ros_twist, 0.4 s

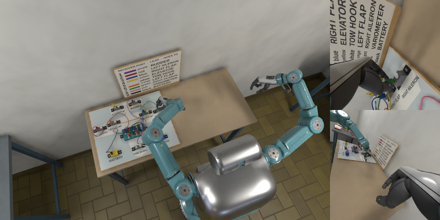R 474 -389 243, -4 31 -95, 75 64 18, 15, tips 15 26 124, 15 68 126, 7 44 74. L 648 191 67, -1 55 -83, -100 -3 -1, 2, tips 17 -35 124, 16 -60 126, 7 -45 63. Base. Camera 28 336 1356, 41 -13 -90, -33 -94 -2

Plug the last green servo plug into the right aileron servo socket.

right_twist: {linear: {x: 0.000, y: 0.000, z: 0.000}, angular: {x: 0.00, y: 0.00, z: 0.00}}
right_gripper: {position: 0.015}
right_thumb: {thumb_x: 0.000, thumb_y: 0.000, thumb_z: 0.000}
right_index: {index_x: 0.000, index_y: 0.000, index_z: 0.000}
right_middle: {middle_x: 0.000, middle_y: 0.000, middle_z: 0.000}
left_twist: {linear: {x: -0.002, y: -0.003, z: -0.007}, angular: {x: -0.01, y: -0.29, z: 0.11}}
left_gripper: {position: 0.000}
left_thumb: {thumb_x: -0.001, thumb_y: -0.003, thumb_z: -0.002}
left_index: {index_x: 0.000, index_y: 0.000, index_z: 0.000}
left_middle: {middle_x: 0.000, middle_y: 0.000, middle_z: 0.000}
cmd_vel: {linear: {x: 0.000, y: 0.000}, angular: {z: 0.000}}
